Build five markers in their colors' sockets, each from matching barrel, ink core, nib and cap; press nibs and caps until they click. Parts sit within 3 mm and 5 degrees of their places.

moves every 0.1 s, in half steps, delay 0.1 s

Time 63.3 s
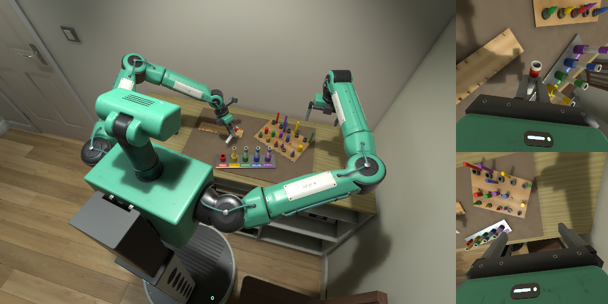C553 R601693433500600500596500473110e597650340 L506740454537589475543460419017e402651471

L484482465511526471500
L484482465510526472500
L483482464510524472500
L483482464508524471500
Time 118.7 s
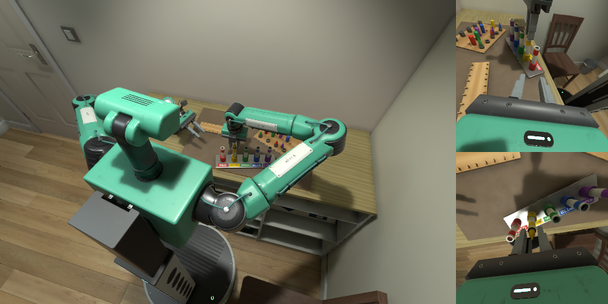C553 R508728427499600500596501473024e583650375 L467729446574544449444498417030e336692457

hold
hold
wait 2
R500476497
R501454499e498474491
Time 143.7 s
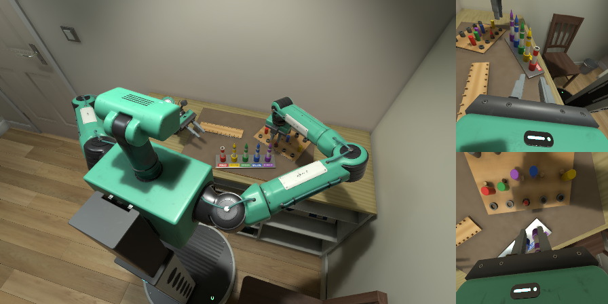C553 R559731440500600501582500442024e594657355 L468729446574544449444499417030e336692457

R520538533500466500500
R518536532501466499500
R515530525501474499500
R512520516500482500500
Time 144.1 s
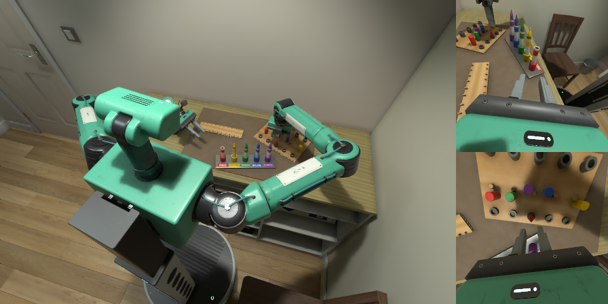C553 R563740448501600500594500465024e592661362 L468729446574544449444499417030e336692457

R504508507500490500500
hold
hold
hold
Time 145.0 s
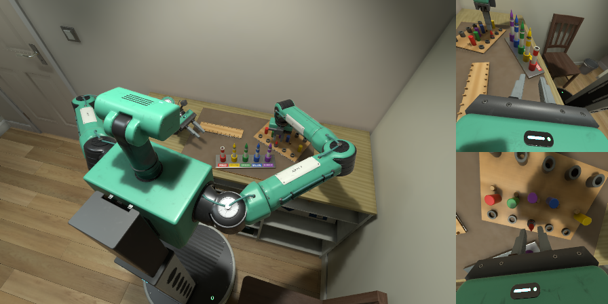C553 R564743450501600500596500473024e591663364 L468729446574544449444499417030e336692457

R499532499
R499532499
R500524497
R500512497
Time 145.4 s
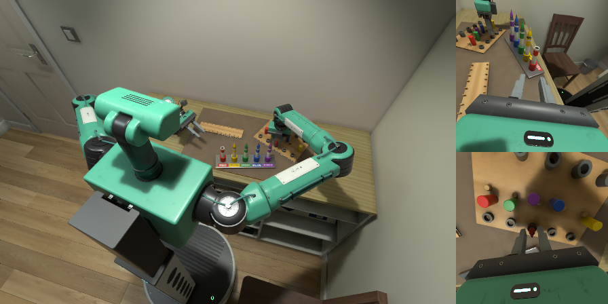C553 R564750450500600501596500473024e591666365 L468729446574544449444499417030e336692457

R500504497
hold
R499498499500500500476
hold
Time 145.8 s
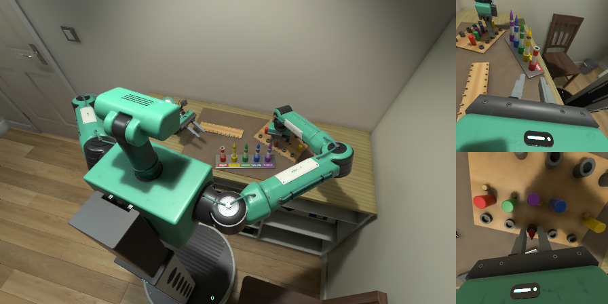C553 R564751450500600501596500473023e591667365 L468729446574544449444499417030e336692457

hold
R500498497
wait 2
R497470497
R492440497
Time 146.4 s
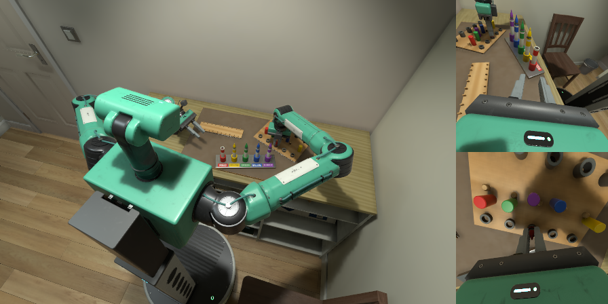C553 R564749450500600501596500473011e591667364 L468729446574544449444499417030e336692457

R467424487e497460497
R437424476
R416434471
R404446466
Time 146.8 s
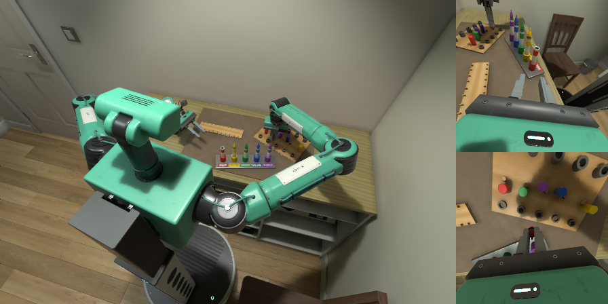C553 R555736447500600501596500473011e591660363 L468729446574544449444499417030e336692457

R400454465
R401454466
R401452466e478464526
R400454465
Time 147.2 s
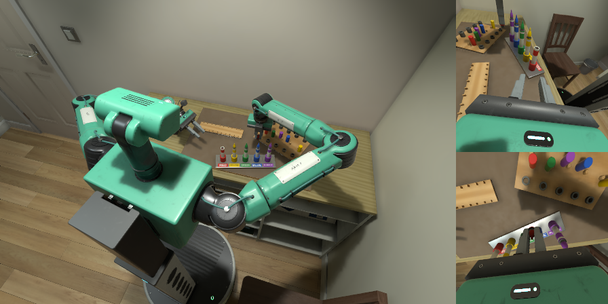C553 R532725440500600501596500473011e588652366 L468729446574544449444499417030e336692457

R400454465
R400454465
R401454466
R401462466
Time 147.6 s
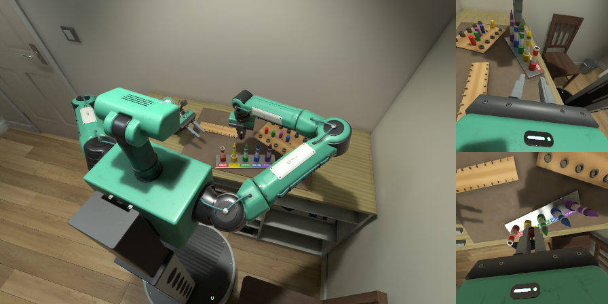C553 R513717433500600501596500473011e583646371 L467729446574544449444499417030e336692457

R408494468e458480546
R418526470
R448546479
R481546491
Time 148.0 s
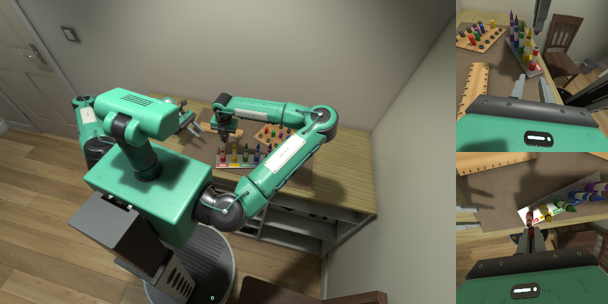C553 R494719427500600501596500473011e574643383 L467729446574544449444499417030e336692457

R497530494
R502510496
hold
hold
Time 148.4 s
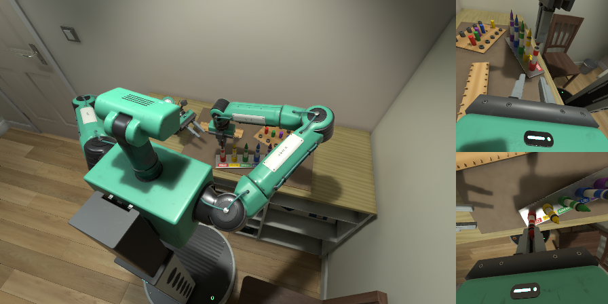C553 R494723427500600501596501473011e574645384 L468729446574544449444499417030e336692457

R500504497
R500510497
R500514497
R500516497
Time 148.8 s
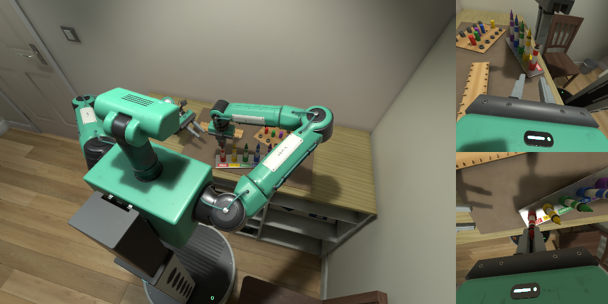C553 R493725427500600500596500473011e573646385 L467729446574544449444499417030e336692457

R501524499
R501528499
R500520497
hold
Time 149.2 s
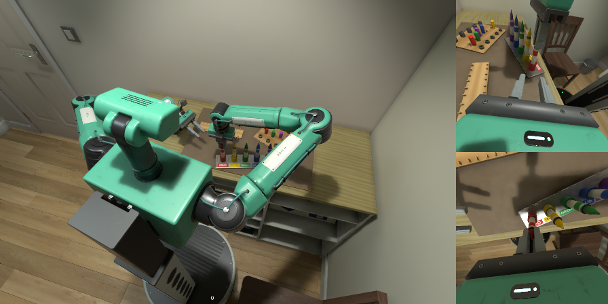C553 R493728427500600501596500473011e573648385 L467729446574544449444499417030e336692457

hold
R501518499499500501500
hold
R502516496500500500513
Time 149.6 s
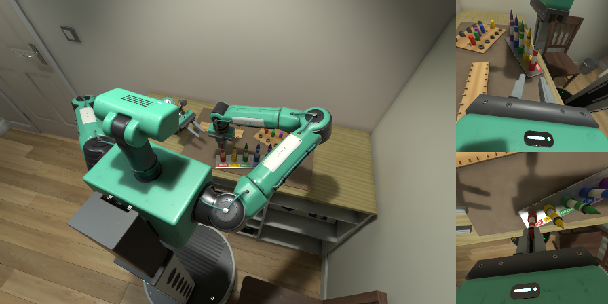C553 R493728427500600500596500473011e573648386 L467729446574544449444499417030e336693457

R502508496e499498501
R500492497
hold
R499490496
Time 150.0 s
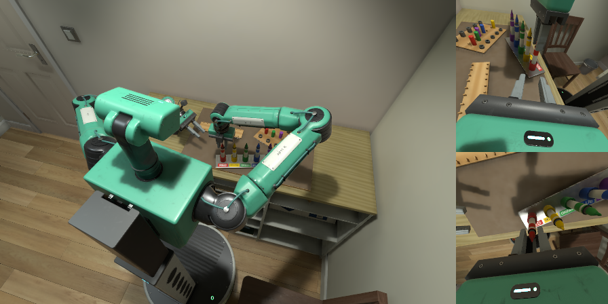C553 R493728427500600500596500473024e573648386 L468729446574544449444498417030e336692457

hold
hold
R501472499
R504448499500498500500
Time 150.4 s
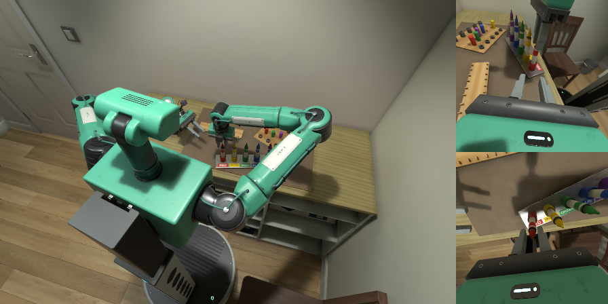C553 R493727427500600500596500473024e573647385 L467729446574544449444499417030e336692457

R515448508500496500500
R532470520500496500506
R555500539500496500500
R574524554500494500500e523528484
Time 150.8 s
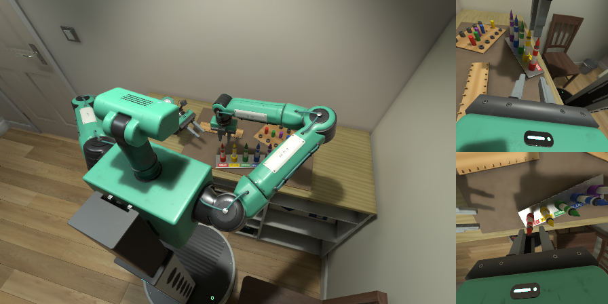C553 R498718430500600501597500476030e575644382 L467729446574544449444499417030e336692457

R584538562500494500500e520530487
R584538562500494500500
R584536562501496499500
R582538560501496499500
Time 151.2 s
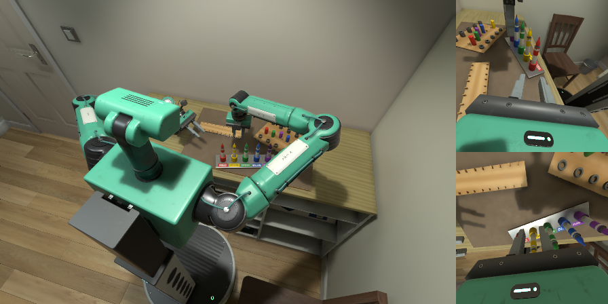C553 R515726444500600500598500480030e579650379 L467729446574544449444499417030e336693457

R582538560501494499500
R584536562501494499500e503530506
R581536561501496499500e497526511
R581536561501496499500e492532518
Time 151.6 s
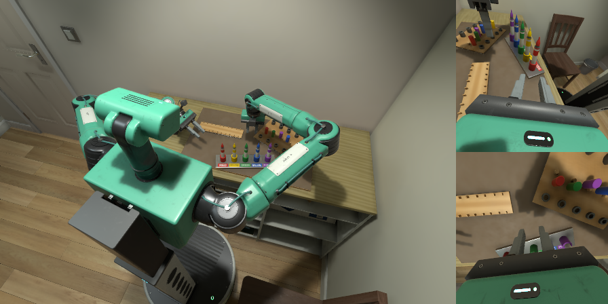C553 R532734457500600500599500484030e581657379 L467729446574544449444499417030e336692457

R581538561503494500500e491536519
R577534560
R563528548501496499500
R542518534
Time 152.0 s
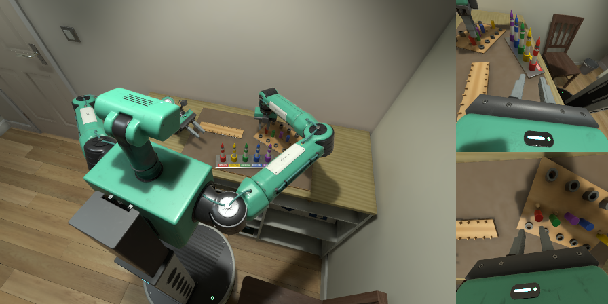C553 R549742470500600501599500487030e579663383 L468729446574544449444499417030e336692457

R521508516
hold
hold
hold
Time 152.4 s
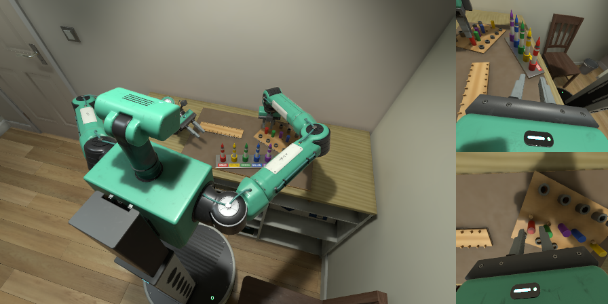C553 R553744473501600501599499488030e578666385 L467729446574544449444499417030e336692457

R499506499
R497514497501498501500
R497522497
R500522497
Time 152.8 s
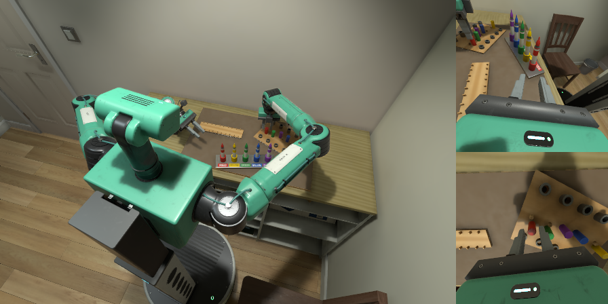C553 R553747473500600501599500488030e578668385 L467729446574544449444499417030e336692457

R500518497
R500512497
R500506497
hold
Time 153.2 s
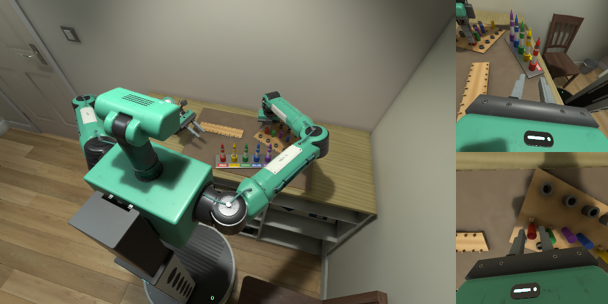C553 R553750473500600501599500488030e578669385 L467729446574544449444499417030e336692457

hold
R500498497500500500470
hold
hold
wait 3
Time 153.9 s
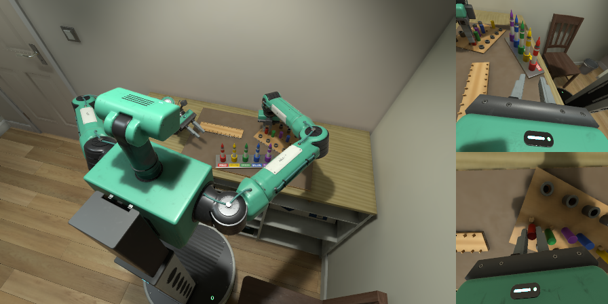C553 R553750473500600501599500488017e578670385 L467729446574544449444499417030e336692457

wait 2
R499472499
R496444496
R475432479
R451442458
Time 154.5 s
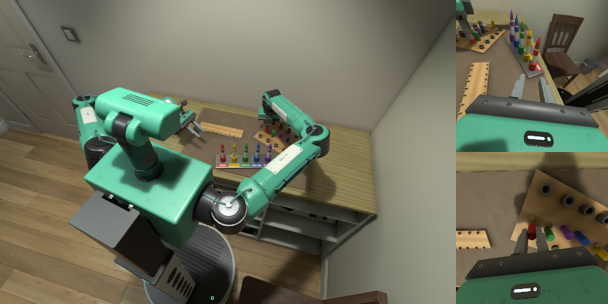C553 R552743473500600501599500488017e579665384 L467729446574544449444499417030e336692457

R432450443e508462485
R423454437e506458483
R419458436e503468489
R419458436e502472490
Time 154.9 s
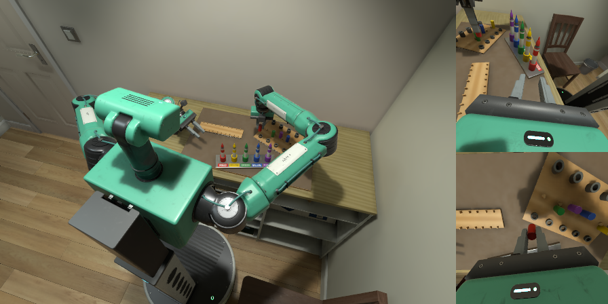C553 R540734463500600502599500488017e581658380 L467729446574544449444499417030e336692457

R419458433e499472493
R421458434e494472497
R418456434e492470500
R418456434499500501500e487468504
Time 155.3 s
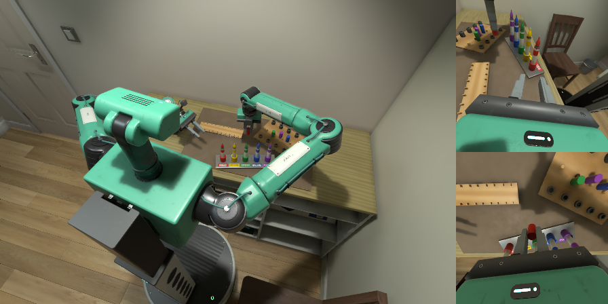C553 R523725450500600502599500488017e581652378 L467729446574544449444499417030e336692457

R419456436
R419458436
R422460436
R428464439
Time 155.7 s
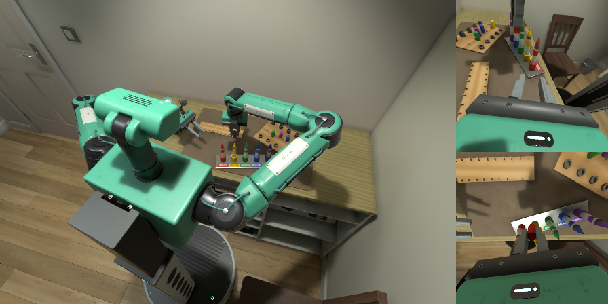C553 R506717437500600501599500488017e578645379 L467729446574544449444499417030e336693457

R445480455
R467498473e487490512
R488506487
R497502494
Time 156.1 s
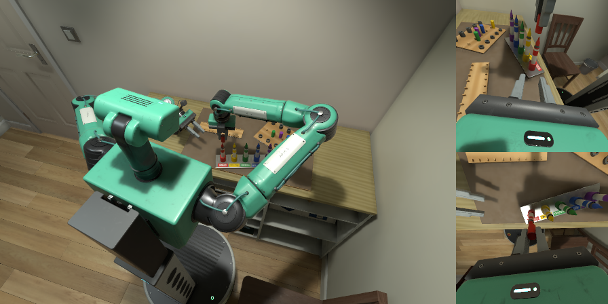C553 R494713427500600501599500488017e574640382 L467729446574544449444499417030e336692457

hold
hold
R500508497
R499518499
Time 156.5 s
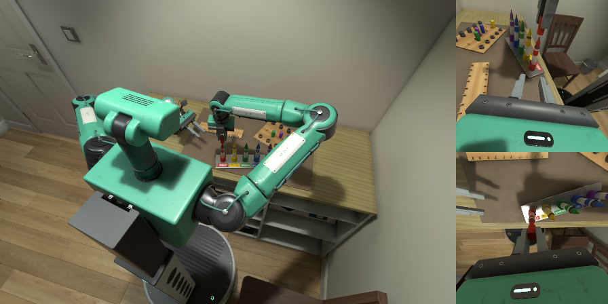C553 R494713427500600501599500488017e574640382 L467729446574544449444499417030e336692457

R500530497
R500538497
R502536496
R500530497
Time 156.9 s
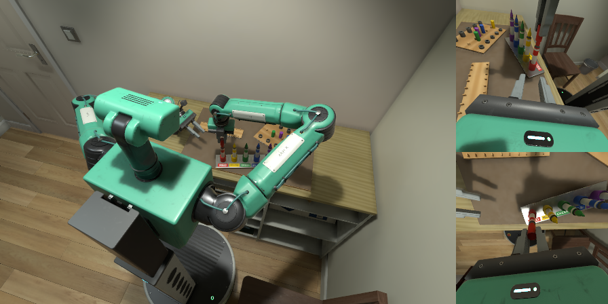C553 R493719427500600501599500488017e574643383 L467729446574544449444499417030e336692457

R500526497
R500524497
R502522496
R503522497
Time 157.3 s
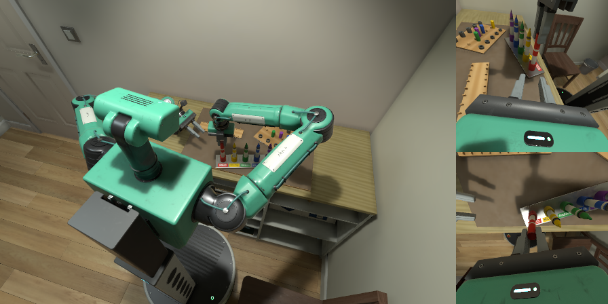C553 R493723427500600501599500488017e574646384 L467729446574544449444499417030e336692457

hold
hold
hold
R503530497
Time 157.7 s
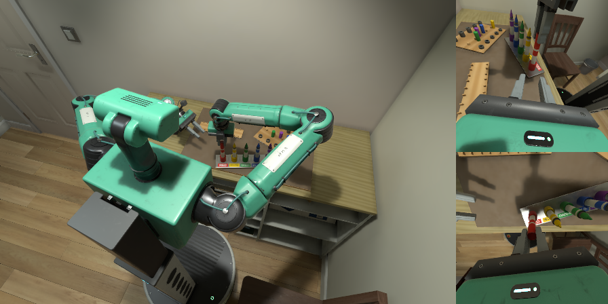C553 R493723427500600501599501488017e574646384 L467729446574544449444499417030e336693457

R503538497e498514507
R502538496
R502536496
R502536496499500501500
